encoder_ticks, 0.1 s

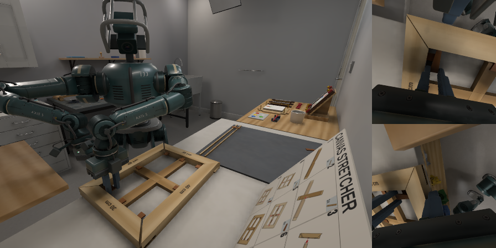R joints 92 51 -111 124 66 -57 131, 414 -141 23, 28 23 -93, -72 -60 -36, 0. L joints 87 -4 -99 61 92 -81 -76, 500 -74 34, -1 -1 -100, -63 78 0, 18. Torso joints 309. Base. Camera 998 43 422, -91 23 -35, 25 97 0
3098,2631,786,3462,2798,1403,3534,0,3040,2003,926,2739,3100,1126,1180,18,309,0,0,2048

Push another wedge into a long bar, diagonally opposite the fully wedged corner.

3097,2630,787,3462,2797,1403,3535,0,3039,2003,926,2741,3099,1127,1182,0,309,0,0,2048
